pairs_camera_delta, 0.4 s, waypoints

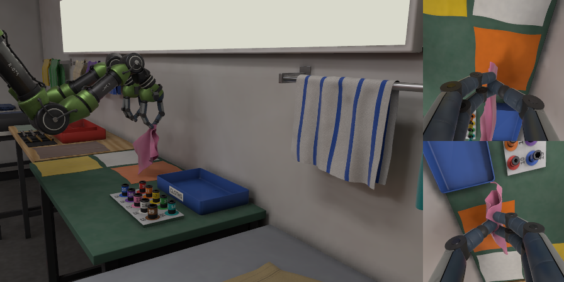R -222 -64 1485, 0 98 21, -90 9 -42, 0, tips 0 -3 146, 12 8 147, -12 6 147. L -322 -96 1640, 0 98 21, 84 -11 53, 0, tips 0 0 141, 12 -5 143, -12 1 146. Base. Camera 487, 0 -98 -21

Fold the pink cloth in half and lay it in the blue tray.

R: position x=+1 y=+0 z=+0 rotation rx=+0.0 ry=+0.0 rz=-0.1 thumb thumb_x=+0 thumb_y=+26 thumb_z=-16 index index_x=+0 index_y=-21 index_z=-11 middle middle_x=+0 middle_y=-21 middle_z=-11 | L: position x=+0 y=-1 z=+1 rotation rx=+0.0 ry=+0.0 rz=-0.1 thumb thumb_x=+0 thumb_y=-14 thumb_z=-8 index index_x=+0 index_y=+9 index_z=-4 middle middle_x=+0 middle_y=+16 middle_z=-10 | base forward=+0 left=-1 turn_left=+0.0
